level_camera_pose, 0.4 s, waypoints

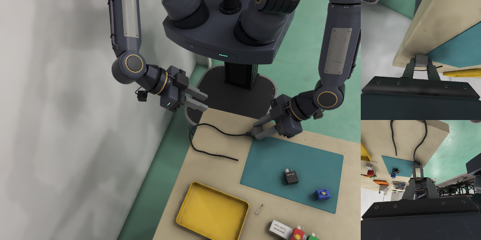R -53 644 421, 72 69 -8, 2 9 100, 28. L 103 777 386, -71 70 -4, 6 0 -100, 28. Camera 1648, -15 86 49, 98 18 0
R487661355572569492502509600028 L526694347429570496506500400028

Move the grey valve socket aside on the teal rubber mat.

R495667349569573498498505600028 L526694347429570495506500400000
